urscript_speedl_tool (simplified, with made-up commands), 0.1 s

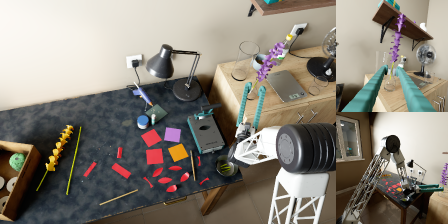R 516 1084 915, 33 0 94, 94 0 -33, 43. Camera 1255, 4 82 57, 100 -5 0

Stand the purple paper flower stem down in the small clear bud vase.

speedl(in_tool([0.052, 0.000, -0.166, -0.03, 0.01, 0.04]), a=5)
rq_move(149)
